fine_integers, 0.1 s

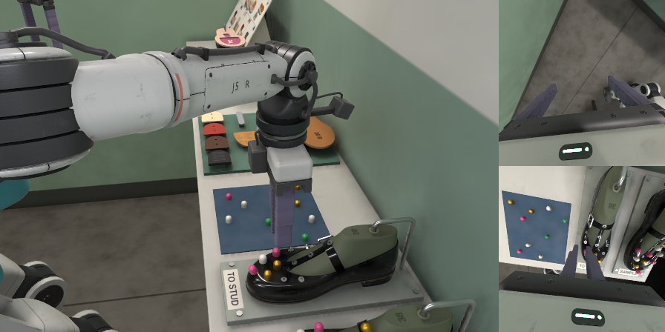R 305 -554 84, 2 -2 -100, -65 -76 0, 19. L 484 471 139, 0 0 -100, 0 -100 0, 128. Camera -99 -832 522, 64 54 -55, 64 -76 0
30545,-55419,8429,29390,-10763,383,1867,48358,47113,13915,-31414,-17,-21,12800

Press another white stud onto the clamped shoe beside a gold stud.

34530,-54686,8076,29642,-10161,317,2095,48399,47088,13894,-31412,-33,-14,12800
